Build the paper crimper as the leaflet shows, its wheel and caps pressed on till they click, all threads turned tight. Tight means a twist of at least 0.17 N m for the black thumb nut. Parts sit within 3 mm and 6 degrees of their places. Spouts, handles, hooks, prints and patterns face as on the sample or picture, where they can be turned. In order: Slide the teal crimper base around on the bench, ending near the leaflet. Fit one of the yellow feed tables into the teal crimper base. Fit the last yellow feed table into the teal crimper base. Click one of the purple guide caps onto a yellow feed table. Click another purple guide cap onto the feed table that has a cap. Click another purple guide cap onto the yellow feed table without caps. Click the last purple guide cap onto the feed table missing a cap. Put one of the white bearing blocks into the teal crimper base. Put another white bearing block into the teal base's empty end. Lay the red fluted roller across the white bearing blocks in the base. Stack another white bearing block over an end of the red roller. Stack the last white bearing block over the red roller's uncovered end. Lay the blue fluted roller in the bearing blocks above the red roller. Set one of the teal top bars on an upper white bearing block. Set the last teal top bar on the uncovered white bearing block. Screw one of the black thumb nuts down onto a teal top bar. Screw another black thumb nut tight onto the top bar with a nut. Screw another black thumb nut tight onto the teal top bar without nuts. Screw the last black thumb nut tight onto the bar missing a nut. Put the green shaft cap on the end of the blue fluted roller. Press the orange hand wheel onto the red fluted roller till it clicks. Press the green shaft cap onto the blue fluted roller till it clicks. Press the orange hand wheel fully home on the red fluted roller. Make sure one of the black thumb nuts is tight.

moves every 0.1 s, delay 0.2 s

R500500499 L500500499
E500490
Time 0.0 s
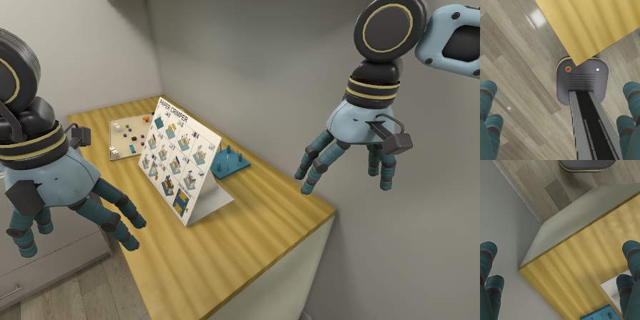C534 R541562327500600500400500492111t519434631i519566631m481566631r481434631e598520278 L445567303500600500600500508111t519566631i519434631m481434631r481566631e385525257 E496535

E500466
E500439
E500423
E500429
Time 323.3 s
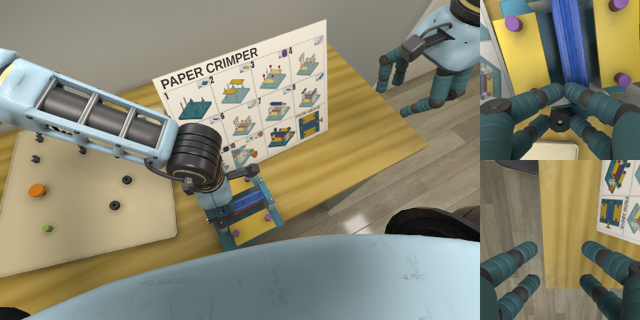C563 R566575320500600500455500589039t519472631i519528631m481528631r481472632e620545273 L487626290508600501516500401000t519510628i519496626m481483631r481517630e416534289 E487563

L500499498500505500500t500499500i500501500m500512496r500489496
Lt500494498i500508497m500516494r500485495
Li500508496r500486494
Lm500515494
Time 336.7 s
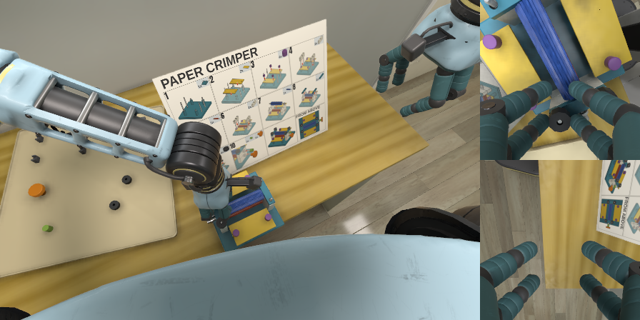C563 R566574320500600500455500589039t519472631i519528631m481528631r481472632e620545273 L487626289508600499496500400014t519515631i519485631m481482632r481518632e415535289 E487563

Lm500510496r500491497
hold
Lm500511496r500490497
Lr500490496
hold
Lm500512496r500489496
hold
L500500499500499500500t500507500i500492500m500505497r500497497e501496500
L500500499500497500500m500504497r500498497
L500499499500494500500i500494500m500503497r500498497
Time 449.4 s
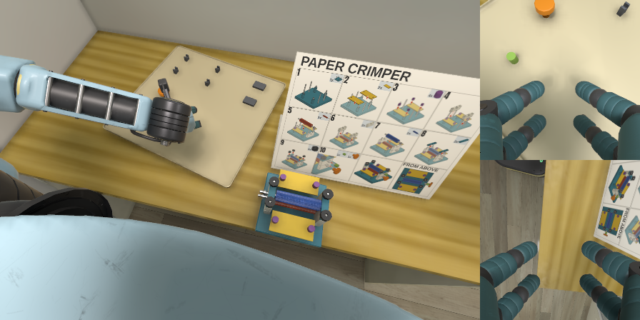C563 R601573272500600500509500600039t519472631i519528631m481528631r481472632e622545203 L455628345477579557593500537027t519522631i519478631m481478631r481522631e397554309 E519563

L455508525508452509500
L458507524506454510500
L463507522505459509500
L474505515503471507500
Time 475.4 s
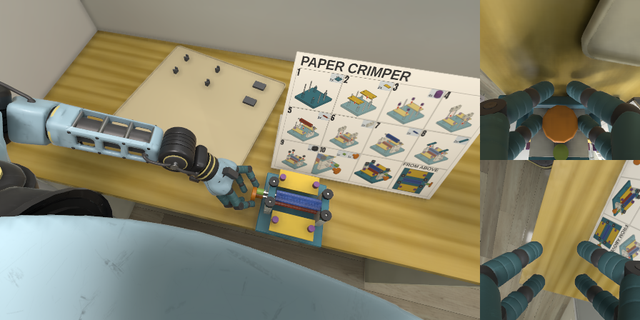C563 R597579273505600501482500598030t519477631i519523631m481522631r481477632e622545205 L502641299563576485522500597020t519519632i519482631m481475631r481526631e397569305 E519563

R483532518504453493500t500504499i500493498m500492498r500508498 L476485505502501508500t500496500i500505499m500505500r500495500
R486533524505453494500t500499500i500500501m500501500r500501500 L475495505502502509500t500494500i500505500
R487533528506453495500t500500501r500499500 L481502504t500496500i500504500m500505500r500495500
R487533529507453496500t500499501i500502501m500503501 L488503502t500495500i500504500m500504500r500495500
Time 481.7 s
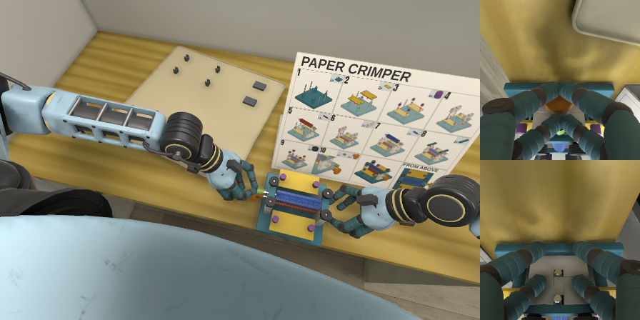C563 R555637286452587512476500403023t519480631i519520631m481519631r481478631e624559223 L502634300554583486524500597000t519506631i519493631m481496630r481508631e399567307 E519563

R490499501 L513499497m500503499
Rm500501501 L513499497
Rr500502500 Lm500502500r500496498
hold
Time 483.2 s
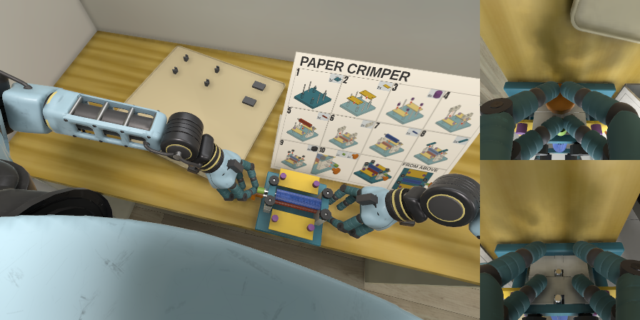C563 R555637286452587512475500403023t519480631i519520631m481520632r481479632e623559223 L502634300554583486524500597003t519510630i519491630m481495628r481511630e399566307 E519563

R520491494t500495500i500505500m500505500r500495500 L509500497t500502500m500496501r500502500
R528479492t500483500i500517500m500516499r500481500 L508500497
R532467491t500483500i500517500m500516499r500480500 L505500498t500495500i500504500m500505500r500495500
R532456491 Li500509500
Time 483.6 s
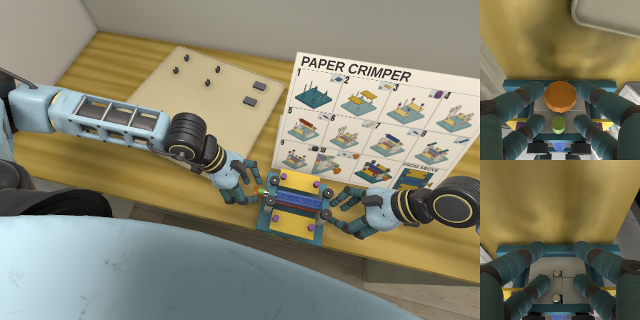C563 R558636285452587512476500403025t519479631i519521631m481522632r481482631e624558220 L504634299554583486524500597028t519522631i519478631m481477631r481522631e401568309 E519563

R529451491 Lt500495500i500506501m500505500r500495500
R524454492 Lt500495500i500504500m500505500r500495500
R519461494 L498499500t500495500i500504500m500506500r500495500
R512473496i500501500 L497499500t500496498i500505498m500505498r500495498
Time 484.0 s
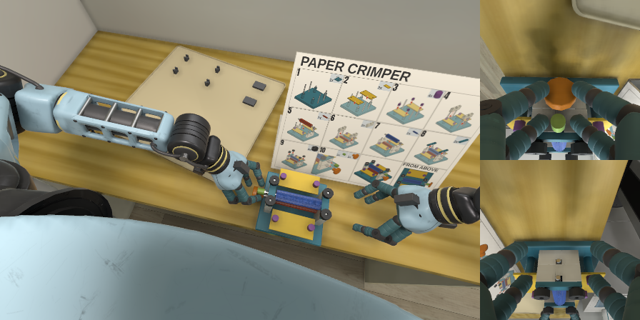C563 R568625283452587512476500403057t519462631i519536631m481537631r481463631e623553210 L505634299554583486524500597018t519518631i519484631m481482631r481518631e402568309 E519563

L496499500t500496498i500508497m500507497r500493497
L496500500t500500499i500502498m500503498r500498498
L496500500t500505501i500495501m500498500r500503500
L495504500t500519501i500479502m500483500r500517500
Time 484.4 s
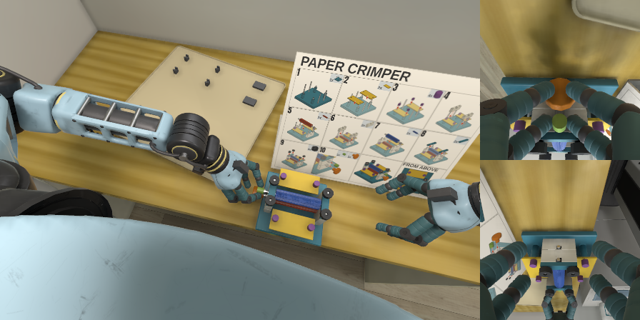C563 R573615281452587512476500403059t519462631i519537631m481538631r481462631e622550204 L505634299554583486524500597007t519512630i519489630m481486631r481514631e401568309 E519563

L494508501t500518501i500480502m500482501r500518501
L494515501
L495519500m500493500r500507500
L496517500m500498500r500502500
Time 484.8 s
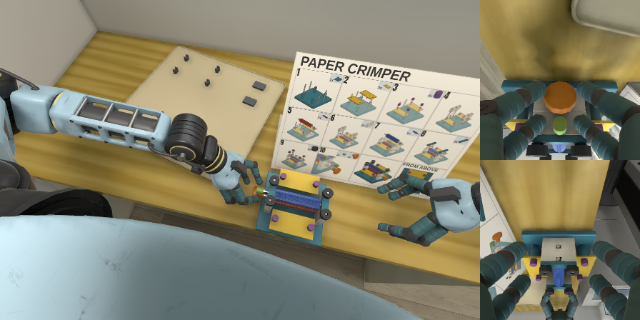C563 R573615281452587512476500403059t519462631i519538631m481538631r481462631e622550204 L504635300554583486524500597035t519527631i519476631m481475631r481525631e401568308 E519563

L497512500
L498507499
L499503499
hold
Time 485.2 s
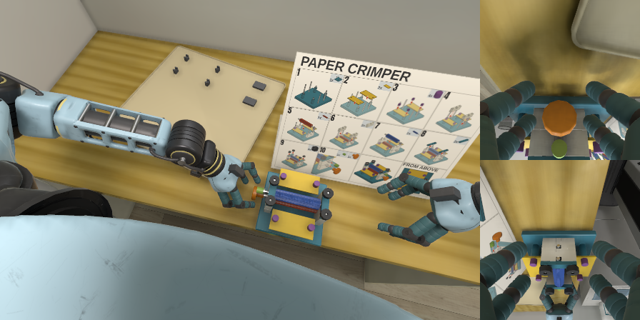C563 R573615281452587512476500403059t519462631i519538631m481538631r481462631e622550204 L503640300554583486524500597046t519531631i519469631m481468631r481532631e401569308 E519563

Lt500495500i500505500m500505500r500495500
hold
Lt500495500i500505500m500505500r500495500
Lt500495500i500505500m500506500r500495500
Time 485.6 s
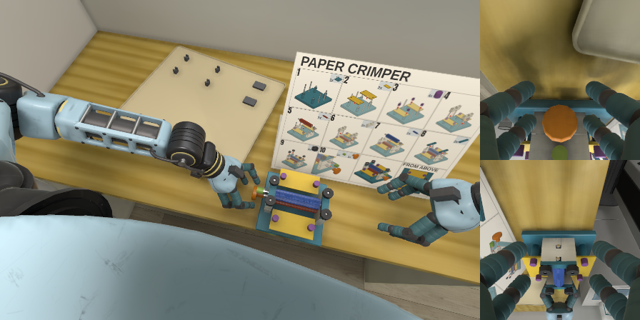C563 R573615281452587512476500403059t519462631i519538631m481538631r481462631e622550204 L503641300554583486524500597044t519530631i519470631m481469631r481531631e401570308 E519563

Lt500498499i500503499m500504499r500497499
Lt500495499i500508498m500509498r500491498
Lt500498500i500503499m500503499r500497499
Lt500496499i500506498m500508498r500493498
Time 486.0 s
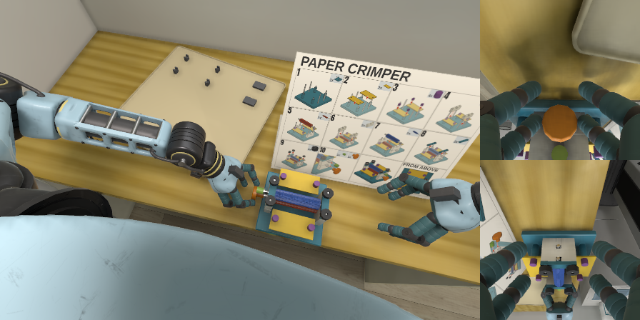C563 R573615281452587512476500403059t519462631i519538631m481538631r481462631e622550204 L503641300554583486524500597033t519525631i519475631m481475631r481526631e401570308 E519563

L498499500t500494499i500509498m500512497r500488497
L497499500t500493498i500510497m500514496r500487496
Lt500510501i500489502m500493500r500506500
L497500500t500515502i500483503m500489501r500510501
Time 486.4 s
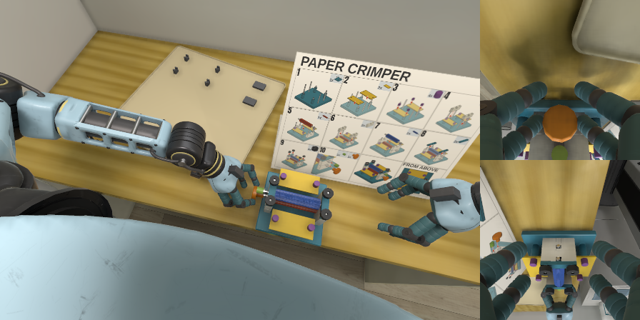C563 R573615281452587512476500403059t519462631i519538631m481538631r481462631e622550204 L503641300554583486524500597021t519520630i519482629m481477631r481524631e401570308 E519563

L497500500m500488500r500511500
L497500500m500494500r500506500
Lm500499500r500501500
hold
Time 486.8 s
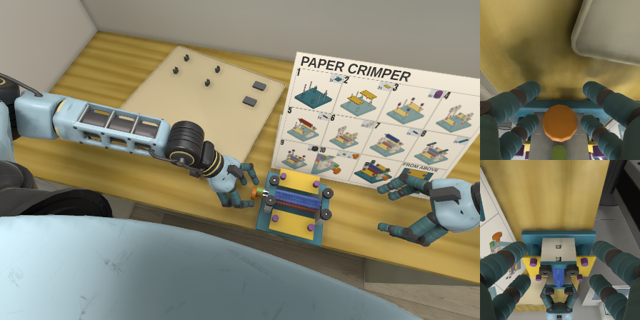C563 R573615281452587512476500403059t519462631i519538631m481538631r481462631e622550204 L502641300554583486524500597041t519530631i519472631m481469631r481531631e400569307 E519563

hold
L492496501m500501500r500499500
L485490503t500506500i500494500m500495500r500505500
L482477503i500493500m500494500r500506500
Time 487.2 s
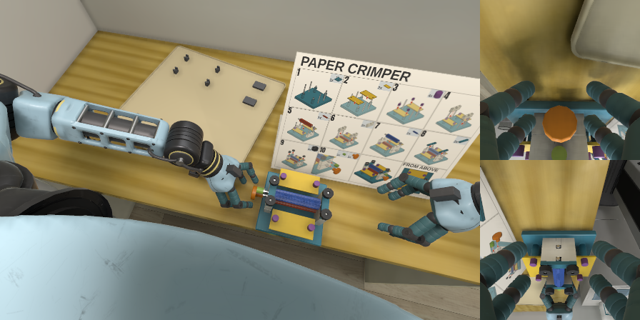C563 R573615281452587512476500403059t519462631i519538631m481538631r481462631e622550204 L501641300554583486524500597046t519532631i519469631m481468631r481532631e400569307 E519563

L483465503
L488461502
L493463501
L497475500
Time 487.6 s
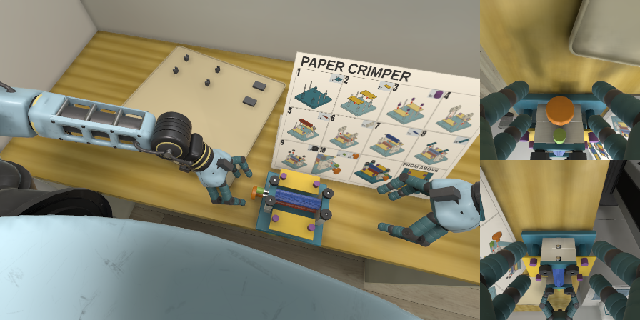C563 R573615281452587512476500403059t519462631i519538631m481538631r481462631e622550204 L497634302554583487524500597058t519537631i519463631m481463631r481537631e395565304 E519563

L499486499
hold
hold
L499499499
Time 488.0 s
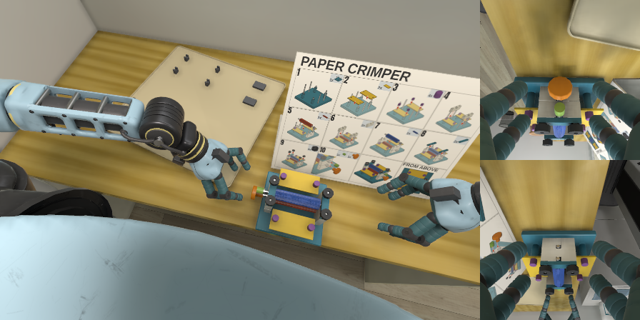C563 R573615281452587512476500403059t519462631i519538631m481538631r481462631e622550204 L495627302554583487524500597059t519538631i519462631m481462631r481538631e392561302 E519563

hold
L501499498500501501500t500494500i500506500m500506500r500494500
L509494494501503505500t500488500i500512500m500512500r500488500e515501516
L518489489503505510500t500488500i500512500m500512500r500488500e530502530
L527483485505507515500t500497499i500504499m500504499r500496499e548505542
L531481482506509518500t500494498i500510498m500510498r500490498e562504547
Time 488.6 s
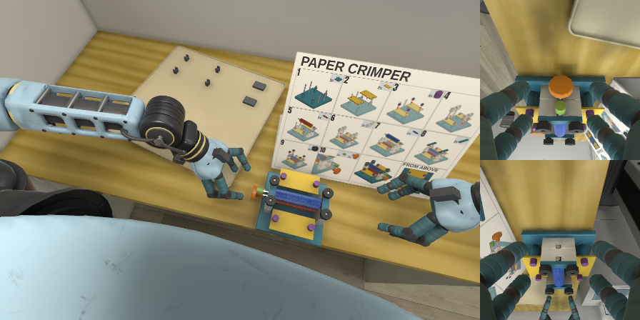C563 R573615281452587512476500403059t519462631i519538631m481538631r481462631e622550204 L496626301553584486525501597049t519532631i519467631m481467631r481533631e393561303 E519563

L534480481507509519500t500497499i500503499m500503499r500498499
L535479480508510519500t500494499i500508499m500507499r500493499
L536481479508510518500t500502501i500499501m500499501r500502501
L535484478509510518500t500499500i500504500m500504500r500496500
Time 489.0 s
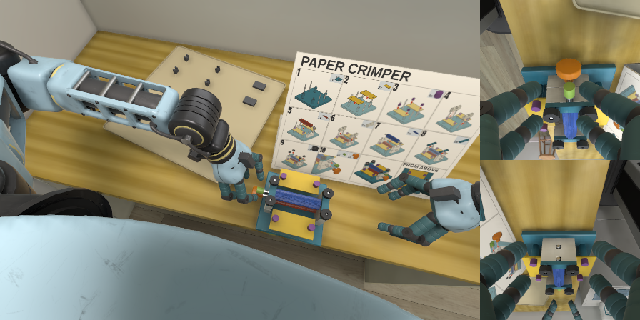C563 R573615281452587512476500403059t519462631i519538631m481538631r481462631e622550204 L504621296537592487533501594031t519524630i519476630m481476630r481524630e409562316 E519563

L531494480508509517500t500502501i500497501m500498501r500502501
L525503484508508515500
L515507489506506510500
L508506494
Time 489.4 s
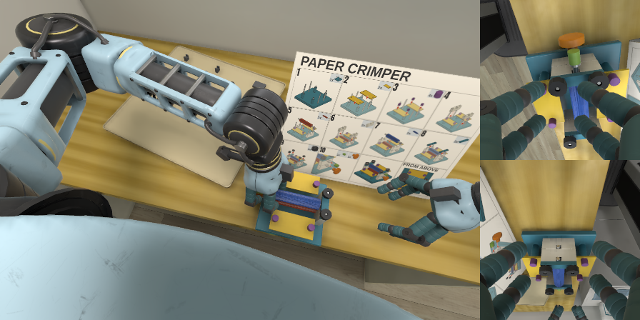C563 R573615281452587512476500403059t519462631i519538631m481538631r481462631e622550204 L515616291517598492542500591029t519523630i519478631m481478631r481522630e436560326 E519563

L502503497m500499500
hold
L499500499500500500500
hold
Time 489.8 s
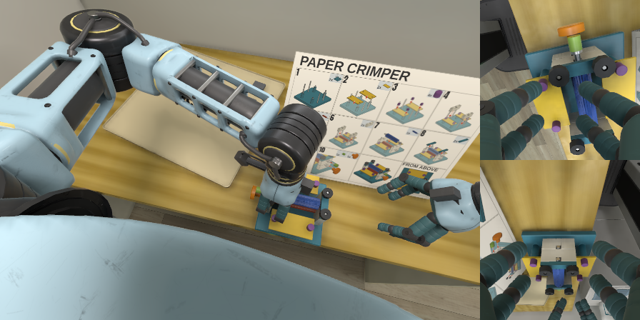C563 R573615281452587512476500403059t519462631i519538631m481538631r481462631e622550204 L519618288508600496547500588032t519524631i519476631m481476631r481524631e447560326 E519563

hold
hold
hold
hold
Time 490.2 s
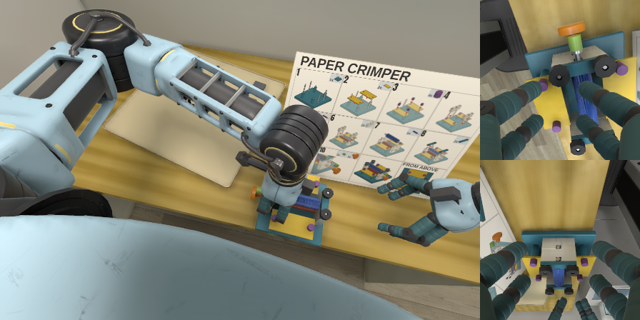C563 R573615281451587512476500403059t519462631i519538631m481538631r481462631e622550204 L519618288507600496547500588032t519524631i519476631m481476631r481524631e448560326 E519563

hold
L498500500
hold
hold
L498500499
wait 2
L499505499t500498499i500504499m500504499r500497499
L499511498t500493498i500512497m500511497r500489497
L499515498t500497499i500505499m500505499r500495499
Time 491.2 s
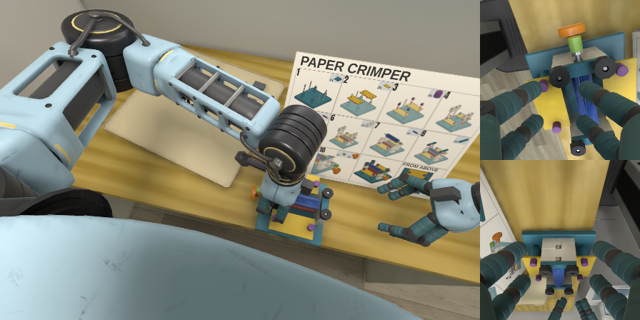C563 R573615281451587512476500403059t519462631i519538631m481538631r481462631e622550204 L519618288507600496547500588032t519524631i519476631m481476631r481524631e447560326 E519563

L499516498t500501501i500498501m500498501r500502501
L499514499
L499511500t500496501i500504501m500503501r500497501
Lt500489500i500510500m500510500r500489500
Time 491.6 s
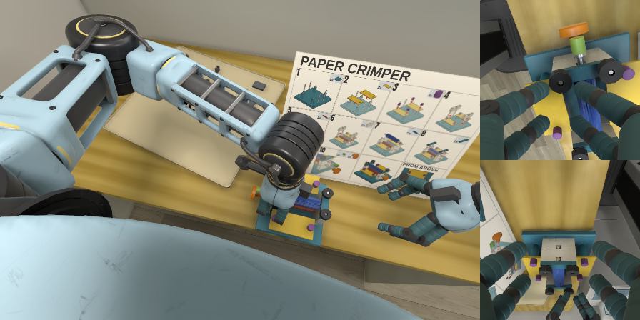C563 R573615281451587512476500403059t519462631i519538631m481538631r481462631e622550204 L519622288507600496547500588021t519520630i519483630m481482630r481518629e448562326 E519563

L498504499t500495500i500503500m500504500r500496500
Lt500491496i500515493m500514494r500486494
Lt500479488i500534479m500530481r500471482
Lt500469480i500546464m500541467r500460468
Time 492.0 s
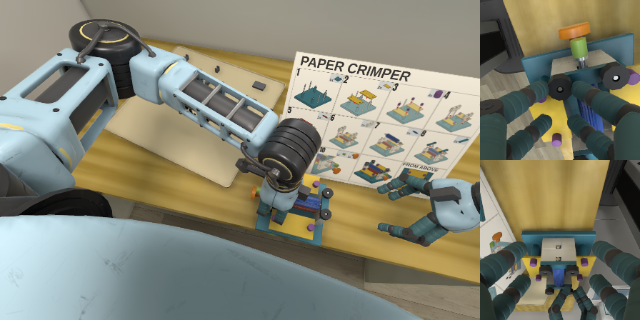C563 R573615281451587512476500403059t519462631i519538631m481538631r481462631e622550204 L519625288507600496547500588019t519517632i519482632m481485631r481514631e448563326 E519563

Lm500532473r500468474
L499499500500499500500t500468481i500545464m500532473r500468473
hold
R499499499
L498499499500502500500
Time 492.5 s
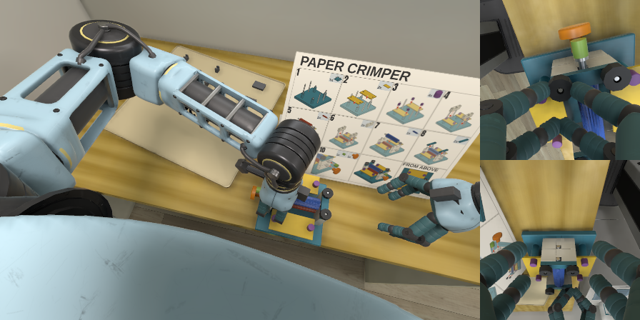C563 R573615281451587512476500403059t519462631i519538631m481538631r481462631e622550203 L519625288507600496547500588015t519516629i519485630m481496626r481505626e447563326 E519563

L498500498500513500500
L496500496500525500500
L495499495500535500500e502491502
L494499495500538500500
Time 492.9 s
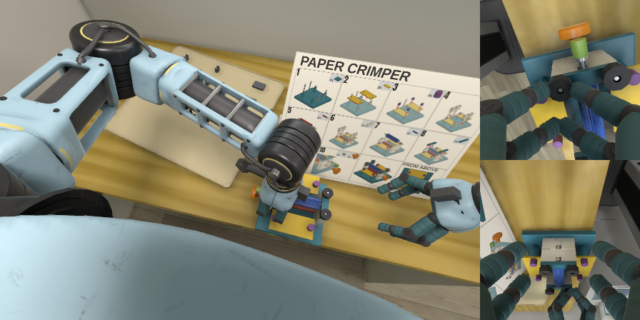C563 R573615281451587512476500403059t519462631i519538631m481538631r481462631e622550203 L519625288507600496549500587015t519516629i519485630m481496626r481505626e447563326 E519563

L495499496500530500500
hold
hold
hold
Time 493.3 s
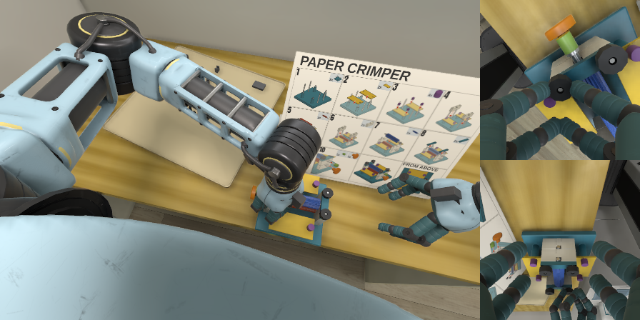C563 R573615281451587512476500403059t519462631i519538631m481538631r481462631e622550203 L518625287505600493577501564015t520516629i519485630m481496626r481505626e448561326 E519563

hold
hold
Lt499476488i500538476m500526482r500474482
Lt499491497i500514494m500510495r500490495
Lt500501500i500499500m500499500r500501500
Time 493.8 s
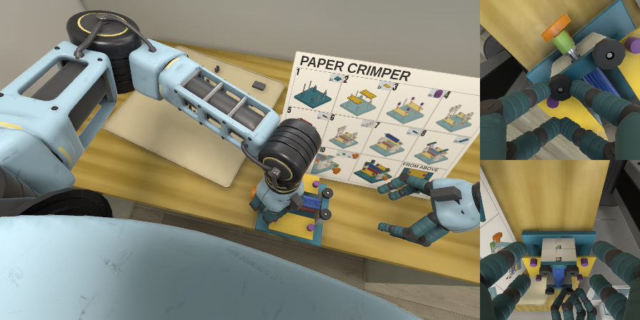C563 R573615281451587512476500403059t519462631i519538631m481538631r481462631e622550203 L517625286504600493581501559015t520516629i519485630m481495626r481505626e448561326 E519563

Lt500503500i500497500m500497500r500503500
Lt500504500i500495500m500496500r500504500
Lt499506500i500494500m500489502r500511502
Lt498507501m500487504r500513504
Lt498503501m500488504r500512504
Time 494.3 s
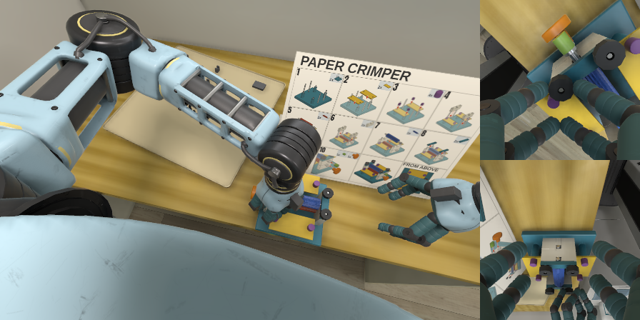C563 R573615281452587512476500403059t519462631i519538631m481538631r481462631e622550203 L517625286504600493581501559022t521520630i519481630m481492626r481508626e448561326 E519563

Lt499502501i500496501m500490503r500510503
Lm500493501
L499498500t500504500i500495500m500492500r500508500
L499493500i500496500m500494500r500506500
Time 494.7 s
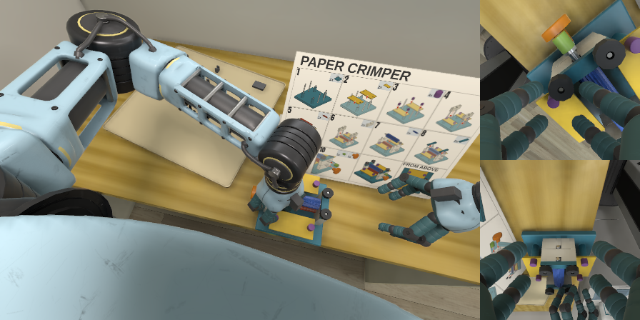C563 R573615281451587512476500403059t519462631i519538631m481538631r481462631e622550203 L517625286504600493581500559032t519525631i519476631m481479630r481521630e448561326 E519563

L498487500t500505500i500495500m500494500r500506500
L497479500t500505500i500494500m500494500r500506500
L493471500t500506500i500494500m500494500r500506500
L487463502t500507500i500492500m500492500r500508500
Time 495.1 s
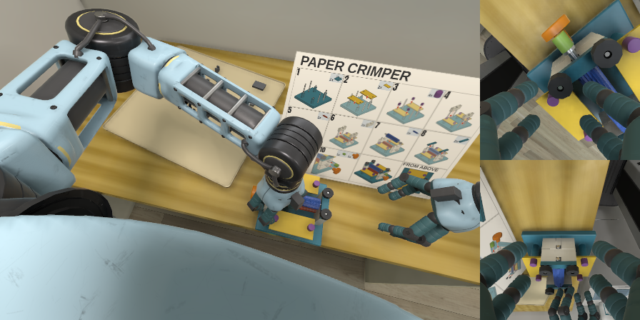C563 R573615281451587512476500403059t519462631i519538631m481538631r481462631e622550203 L517623286505600493581500559041t519529631i519472631m481472631r481529631e448560326 E519563

L479459504
L469460507
L461464509
L457471510t500501500
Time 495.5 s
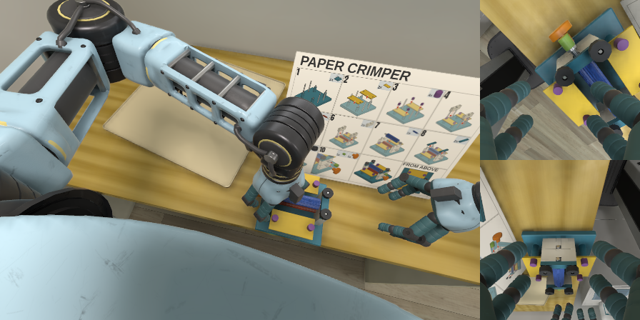C563 R573615281451587512476500403059t519462631i519538631m481538631r481462631e622550203 L514613287505600493581500559056t519536631i519464631m481464631r481536631e445555327 E519563

L457478510
L463486508
L471492506
L482496504
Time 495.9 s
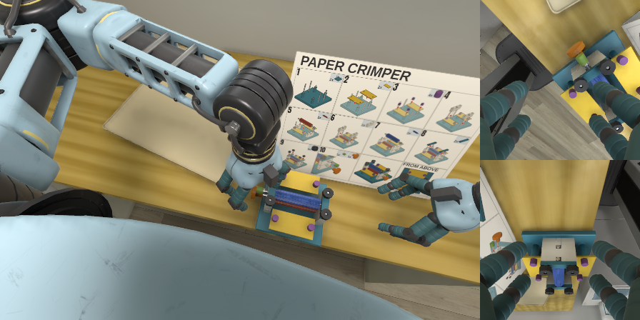C563 R573615281451587512476500403059t519462631i519538631m481538631r481462631e622550203 L503603290505600493581500559059t519538631i519462631m481462631r481538631e431550326 E519563

hold
hold
hold
hold
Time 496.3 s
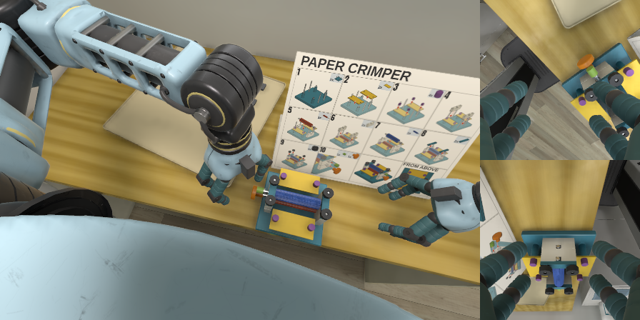C563 R573615281451587512476500403059t519462631i519538631m481538631r481462631e622550203 L496601292505600493581500559059t519538631i519462631m481462631r481538631e423549324 E519563

hold
hold
hold
hold
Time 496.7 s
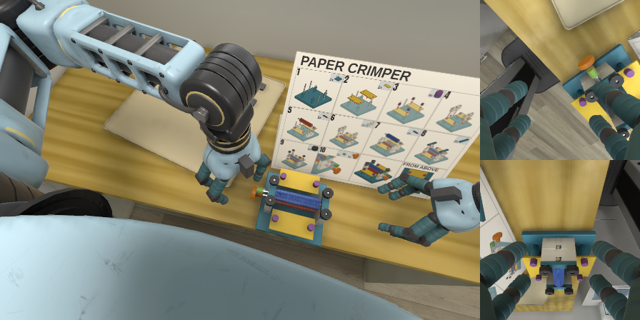C563 R573615281451587512476500403059t519462631i519538631m481538631r481462631e622550203 L496601292504600493581500559059t519538631i519462631m481462631r481538631e422549324 E519563

hold
hold
hold
hold
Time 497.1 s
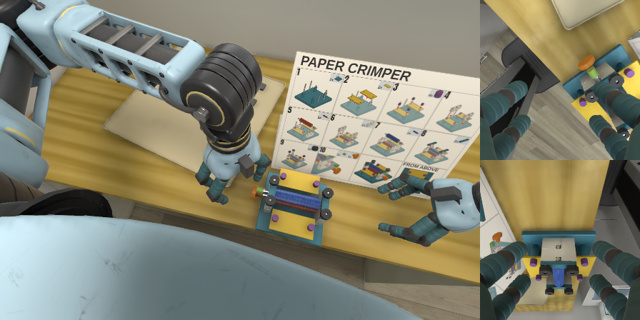C563 R573615281452587512476500403059t519462631i519538631m481538631r481462631e622550203 L496601292504600493581500559059t519538631i519462631m481462631r481538631e423549324 E519563

done
